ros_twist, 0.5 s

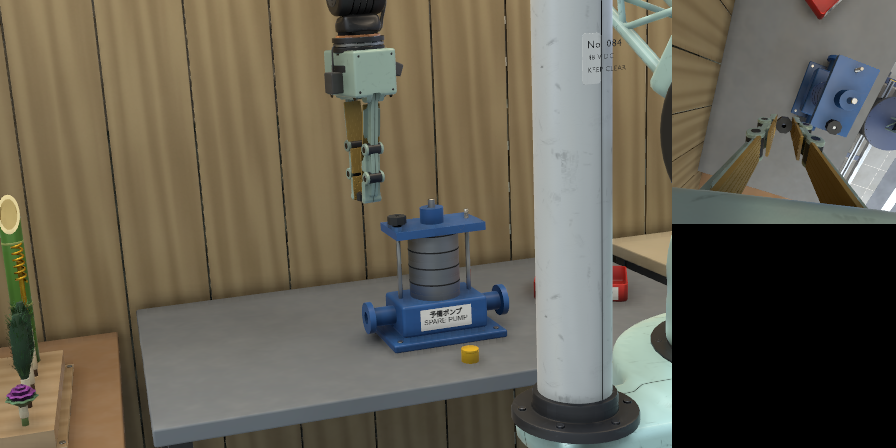R 964 85 249, 1 0 -100, -98 -20 -1, 28. Camera -583 512 536, 95 -23 -21, -24 -97 -6

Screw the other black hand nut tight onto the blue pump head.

twist: {linear: {x: -0.120, y: -0.173, z: 0.053}, angular: {x: -0.01, y: -0.01, z: 1.27}}
gripper: {position: 0.019}
